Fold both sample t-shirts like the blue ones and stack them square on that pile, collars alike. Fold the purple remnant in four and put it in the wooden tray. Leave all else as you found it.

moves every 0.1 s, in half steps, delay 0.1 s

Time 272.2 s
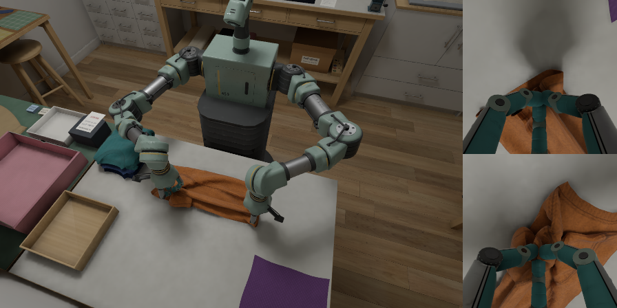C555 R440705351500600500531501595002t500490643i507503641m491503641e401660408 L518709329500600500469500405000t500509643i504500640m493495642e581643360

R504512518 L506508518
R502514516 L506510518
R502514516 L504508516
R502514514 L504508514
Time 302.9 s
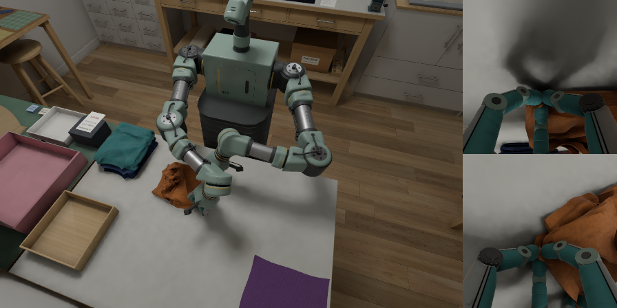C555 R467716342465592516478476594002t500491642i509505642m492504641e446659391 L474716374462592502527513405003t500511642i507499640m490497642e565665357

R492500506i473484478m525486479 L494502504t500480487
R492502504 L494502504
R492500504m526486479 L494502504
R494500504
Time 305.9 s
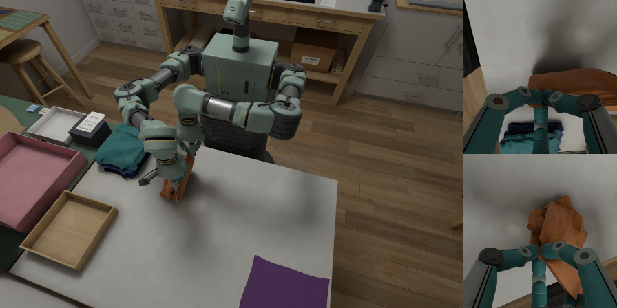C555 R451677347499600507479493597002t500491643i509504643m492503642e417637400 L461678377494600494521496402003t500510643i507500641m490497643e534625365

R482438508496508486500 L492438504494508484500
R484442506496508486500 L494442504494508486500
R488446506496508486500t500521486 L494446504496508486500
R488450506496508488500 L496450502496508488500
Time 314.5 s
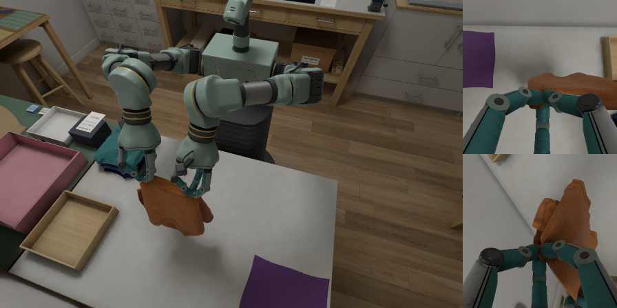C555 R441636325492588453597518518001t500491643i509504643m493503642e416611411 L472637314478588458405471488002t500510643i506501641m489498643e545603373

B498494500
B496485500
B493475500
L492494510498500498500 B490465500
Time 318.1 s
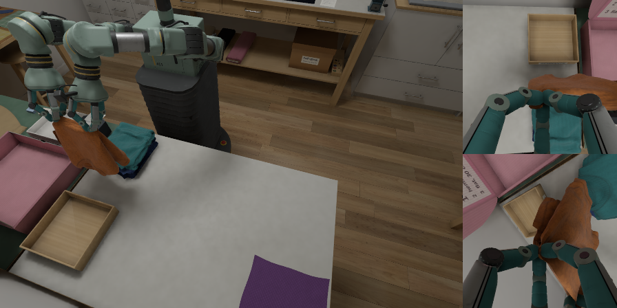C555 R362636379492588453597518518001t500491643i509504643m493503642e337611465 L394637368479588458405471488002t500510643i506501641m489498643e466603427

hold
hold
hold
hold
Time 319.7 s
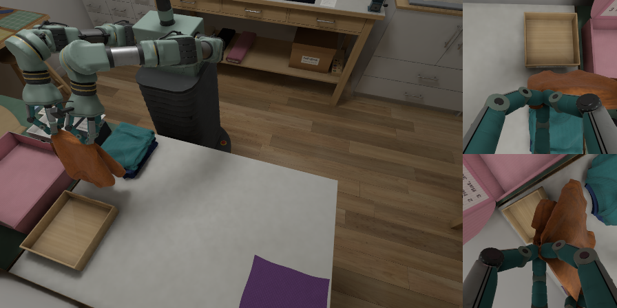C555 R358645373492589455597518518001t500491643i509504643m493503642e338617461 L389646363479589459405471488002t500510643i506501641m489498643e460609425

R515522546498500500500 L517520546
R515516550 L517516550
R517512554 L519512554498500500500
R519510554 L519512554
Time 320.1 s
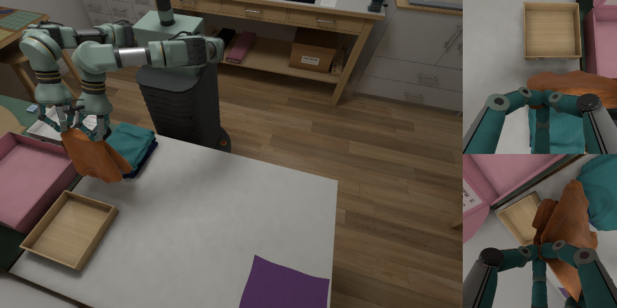C555 R361650381492588454597518518001t500491643i509504643m493503642e330618465 L392650371479588459405471488002t500510643i506501641m489498643e468608423

R519512556500500500500 L521512554
R519512556 L519512554
R519512554498500500500 L519512554500500500500
R517514552 L519514552498500500500
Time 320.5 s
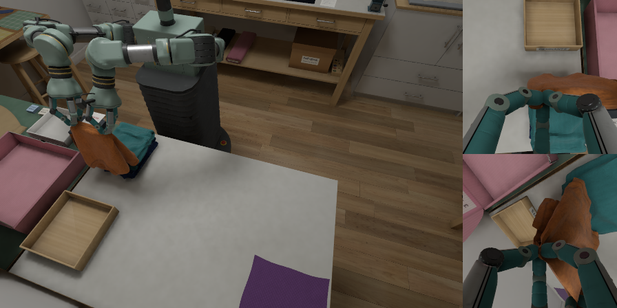C555 R364652390492588454597518517001t500491643i509504643m493503642e325617469 L395652380478588458405471488002t500510643i506501641m489498643e475607423

R517516550498500502500 L519516550
R517516548 L517518548498500500500
R517516546498500500500 L517518546
R515516546498500500500 L517518544498500500500
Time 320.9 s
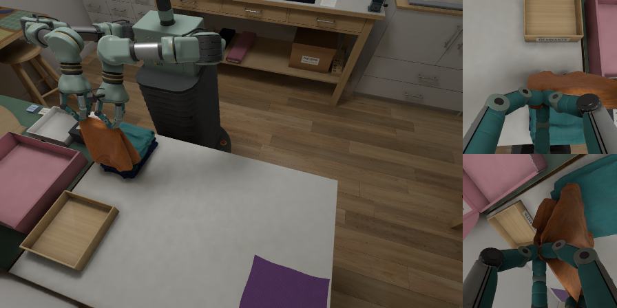C555 R367655399491587452597519517001t500491643i509504643m493503642e321616473 L398656388478587457405471488002t500510643i506501641m489498643e480606423

R513516544 L515516542
R513514540 L515514540498500502500
R513514536498500500500 L513514536
R513514534 L513514534
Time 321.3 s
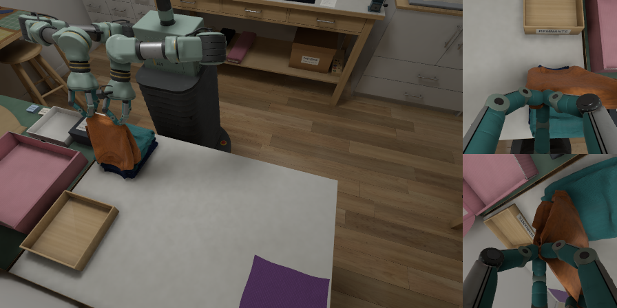C555 R369659406491587451597519517001t500491643i509504643m493503642e318615476 L400659395478587456405470489002t500510643i506501641m489498643e483606424

R511512530 L511512530
R509510526 L511510526498500500500
R506506518 L506506518
hold
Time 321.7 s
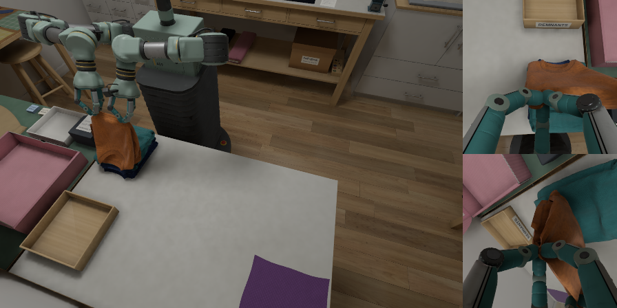C555 R371661410491587451597519517001t500491643i509504643m493503642e317615478 L402661400477586455405469489002t500510643i506501641m489498643e485607423

hold
hold
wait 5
R502504510498500502500 L504504508
R504512518 L506512516
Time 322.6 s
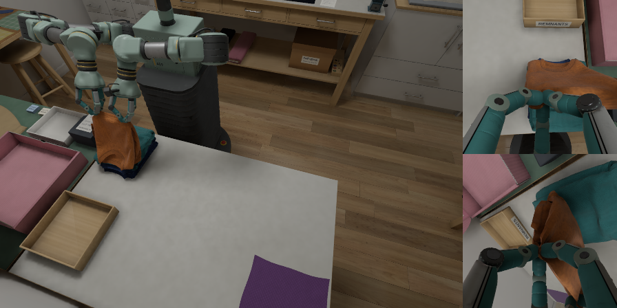C555 R371662411491587451597519517001t500491643i509504643m493503642e317615478 L402662401477586455405469489002t500510643i506501641m489498643e485607423

R509518526 L510520524498500500500
R511522528498500500500 L511524528
R511528530 L513528530
R511532532498500500500 L513532532498500500500
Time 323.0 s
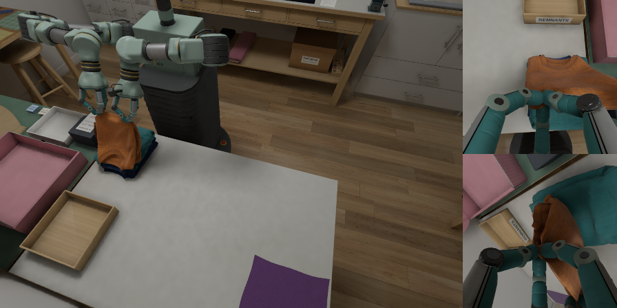C555 R372665414491586450596520517001t500491643i509504643m493503642e316615478 L403665404477586454405469489002t500510643i506501641m489498643e486607423

R511536534498500500500 L513534532496500500500
R511538534496500502500 L513538534
R511540534 L511540534496500502500
R511540532496500502500 L511542532
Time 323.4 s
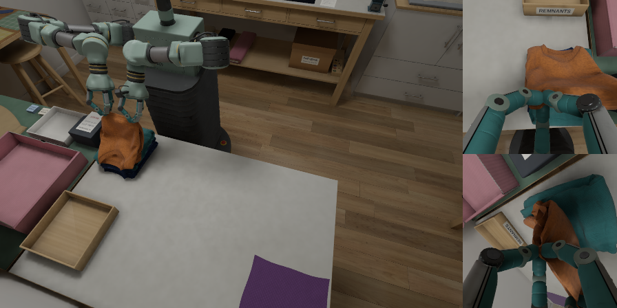C555 R374671420490585448596521516001t500491643i509504643m493503642e315617478 L405671409477585453406469490002t500510643i506501641m489498643e486609422

R511542530 L511544530496500502500
R511544530496500502500 L513544530
R511546528496500502500 L511546528496502500500
R511546528496500502500 L511546526496500500500
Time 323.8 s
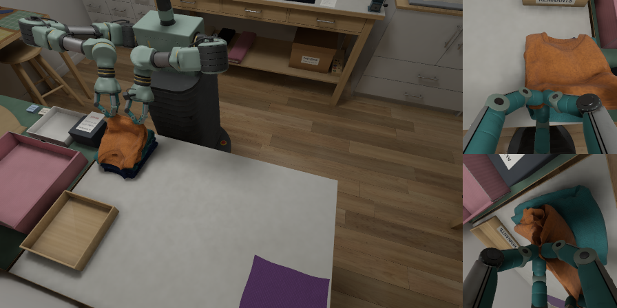C555 R375679425490584447596522516001t500491643i509504643m493503642e315620477 L406679414476584451406467490002t500510643i506501641m489498643e484612420

R509544526496500500500 L508544524494500502500
R508542524496500500500 L508542522
R506540520 L508540520
R506536516 L506536518498500500500
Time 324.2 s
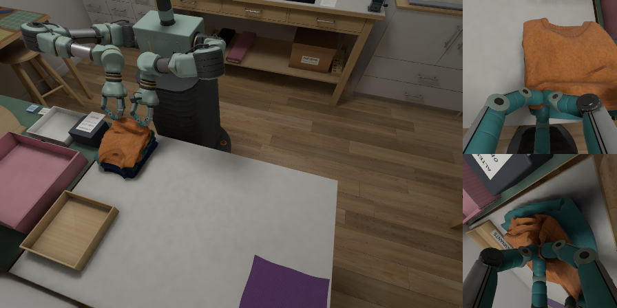C555 R377688429489582444596523515001t500491643i509504643m493503642e316623474 L408688419475582449406466491002t500510643i506501641m489498643e481616418

R504532514 L506532514
R504526512 L504526512
R504516510 L504516508
hold
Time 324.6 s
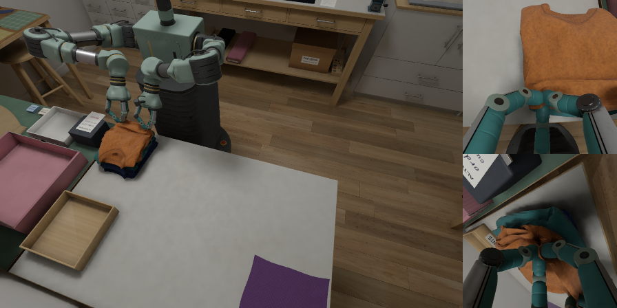C555 R377694431489582444596523515001t500491643i509504643m493503642e317627471 L408694421475582448406466492002t500510643i506501641m489498643e478620417

hold
R500498502
hold
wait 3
Rt500518489i474487481m523488482 Lt500481488i478509484m528511481
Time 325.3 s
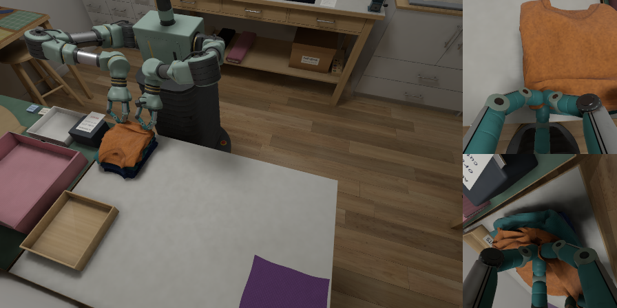C555 R378695432489582444596523515002t500491643i509504643m493503642e317628471 L409695421475582448406466492002t500510643i506500641m489498643e477620417

R500496504t500516490i477488483m520489484 L502496502t500483490i481507487m525510484
Rt500515491i478489485m519490486 L502496504t500485491i483506488m523509485
R502496504t500507496i488494493m510495494 Lt500493496i492501496m514504493
R502496504t500494502i502503501m495504502 L502496504t500505501i506493503m499495501
R502496504498500502500t500489503i508506503m489507504 Lt500510503i512489505m493492503
Rt500488504i509507504m488508505 Lt500511503i512489505m492491503
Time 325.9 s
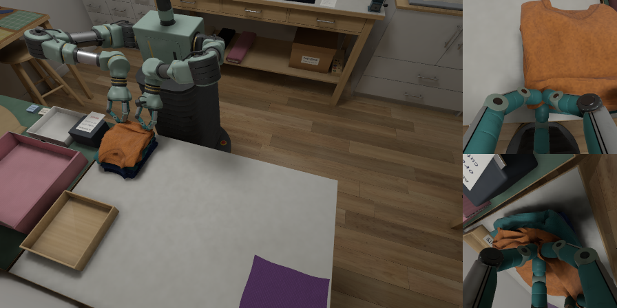C555 R378695432489582444596523515006t500488644i510505644m491504643e317627471 L409695422475582448406466492007t500513644i509497643m489496644e477620417

R502496502i508505503 Lt500507502
Rt500498501i503502501m497502501 Lt500502500i503498501m498498501
hold
Rt500498500i502501500m498501500 Lt500503500i502499500m498499500
L500496504
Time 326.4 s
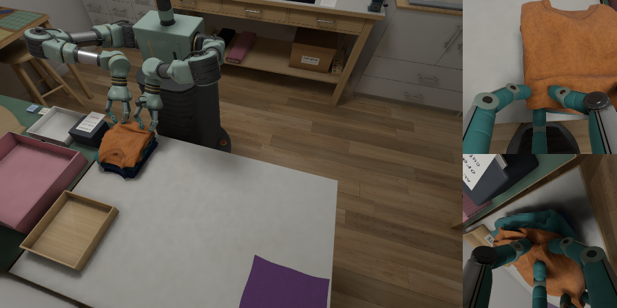C555 R378695432488582443596524515026t500479647i518510647m481510647e318627471 L409695422475582448406466492026t500521646i518489647m482489647e477620417

Li502499500
Rm499501500
R502496504 L502498502m499500500
hold
Rt500496500i503502500m497502500 Lt500503500i503499500m497499500
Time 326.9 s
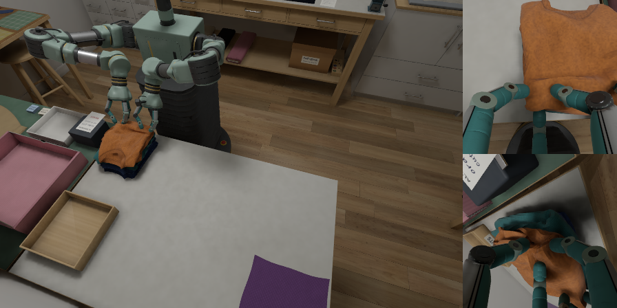C555 R378694432488582443596524515031t500477647i520511647m479512647e318627471 L409694422475582448406466492032t500524647i520488647m480488647e477620417

hold
Ri503502500 L502496502
Li501499500
hold
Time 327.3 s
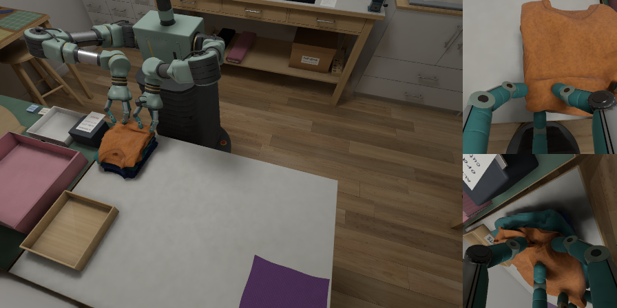C555 R378694432488582443596524515037t500473647i522513647m477513647e318626471 L409694422475582448406466492037t500527647i523487647m477487647e477620417

hold
L500498502
hold
R502492504 L500492504
R502478504502500498500 L502480504502500500500
R502464506504500498500i501500500 L502464506t500501500i501500500m499499500
R502452506 L502452506504500498500
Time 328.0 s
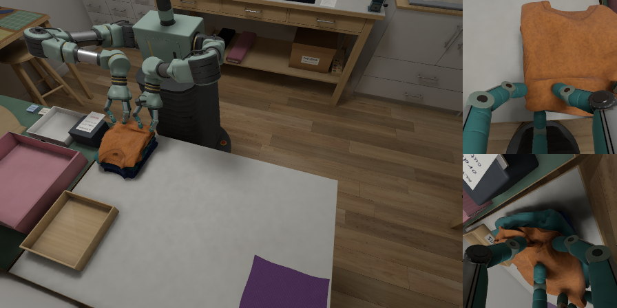C555 R378693433489582444596524515038t500473647i523514647m477514647e318625471 L409693422475582448406466492038t500527647i523486647m477487647e478619417

R504444504504500498500 L502444506504500498500
R502438502506500498500 L502440502506500498500
R502436500508500498500 L500436498508500498500
R500434496508500498500 L498432496508500498500
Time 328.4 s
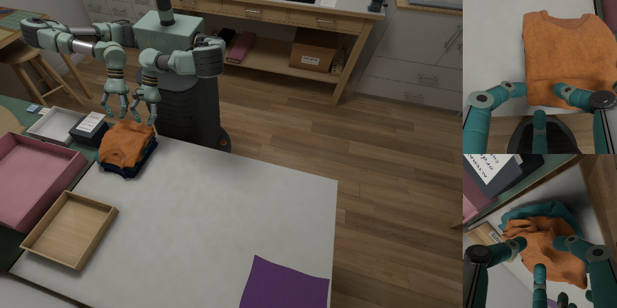C555 R378684433490583446596522516039t500473647i524514647m477514647e317618475 L409685423476583450406468491040t500528647i524486647m476486647e481614419

R498430492508500498500 L498430494508500498500
R496430488508500498500 L498430490508500498500
R496430486508500496500 L496430486510500498500
R496434484508500496500e498484514 L494432482510500498500
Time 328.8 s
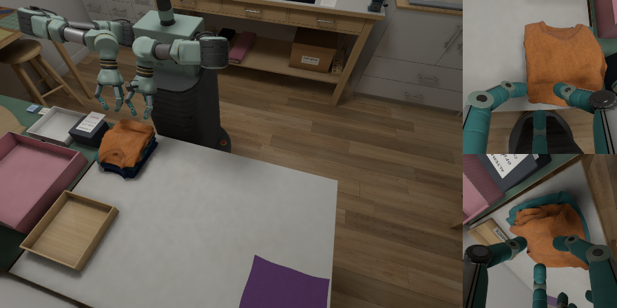C555 R378673432491586450597520517039t500473647i524514647m477514647e317611481 L409673421477586455405470489040t500528647i524486647m476486647e486608422

R494436482508500496500e500486512 L494436480508500496500
R494442480508500498500e504488506 L494442480506500498500
R494446480506500498500 L494448480506500498500
R494454482506500500500 L494454482506500498500
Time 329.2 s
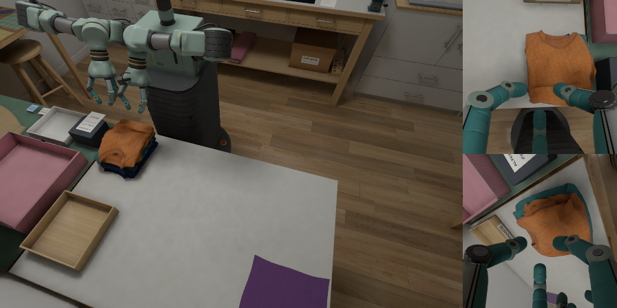C555 R376662428493589455597517518039t500473647i524514647m477514647e317608484 L408662418479589460405472487040t500528647i524486647m476486647e488604425

R496464484504500500500 L496464486
L498480492
R500490498
hold
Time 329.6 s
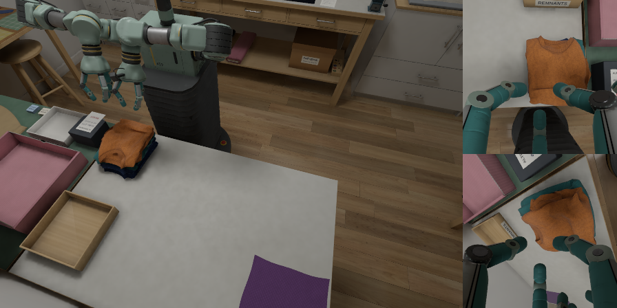C555 R375655425493590458597516518039t500473647i524514647m477514647e318605484 L407655415480590462405473487040t500528647i524486647m476486647e488602427

hold
hold
R502498502
hold
L500496502
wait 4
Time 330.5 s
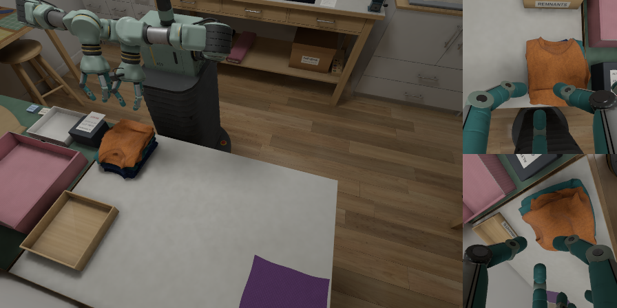C555 R375655425493590458597516518039t500473647i524514647m477514647e318605484 L406655415480590462405473487040t500528647i524486647m476486647e488602427

B500503500
B501508500
B502515500
B504521500
B505528500
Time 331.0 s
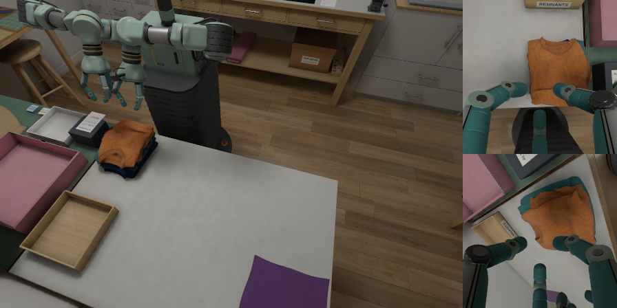C555 R377655425493590457597516518039t500473647i524514647m477514647e321605483 L408655414480590462404474487040t500528647i524486647m476486647e490602426

L506500500 B505534500
B506540500
B507545500
B508550500
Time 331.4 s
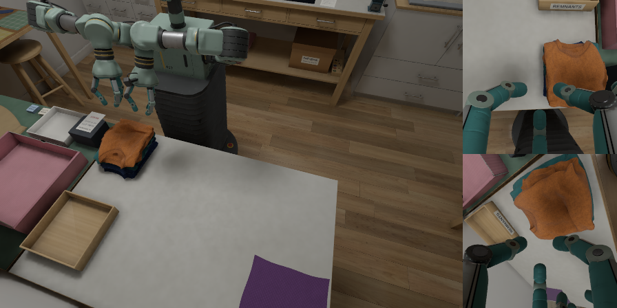C555 R390655418493590458597516518039t500473647i524514647m477514647e333605476 L421655407480590462405473487040t500528647i524486647m476486647e503602419

B508555500
B509559500
B510563500
B510567500
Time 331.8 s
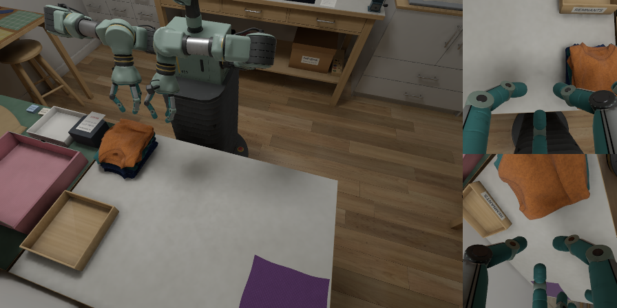C555 R410655408493590458597516518039t500473647i524514647m477514647e353605466 L441655397480590462404474487040t500528647i524486647m476486647e522602409

B511570500
B511572500
B512574500
B512576500
